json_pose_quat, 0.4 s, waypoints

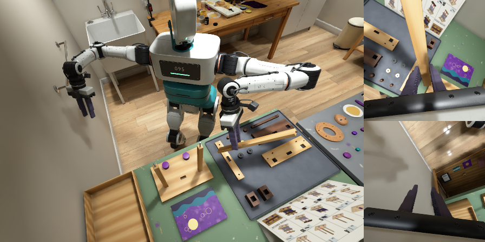R 396 -471 201, 34 0 -94, 0 100 0, 40. L 415 320 250, 30 30 -91, 94 -23 23, 29. Base. Camera 794 247 906, -54 -23 -81, -28 96 -8
{"right": {"position": [0.396, -0.471, 0.201], "rotation": [0.173, 0.001, 0.985, 0.000], "gripper": 0.040}, "left": {"position": [0.415, 0.320, 0.250], "rotation": [0.022, -0.754, -0.620, -0.215], "gripper": 0.029}, "base": [0.000, 0.000, 0.000]}

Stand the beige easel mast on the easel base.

{"right": {"rotation": [0.173, 0.000, 0.985, 0.000]}, "left": {"position": [0.417, 0.183, 0.228], "rotation": [0.081, -0.795, -0.481, -0.361], "gripper": 0.020}}
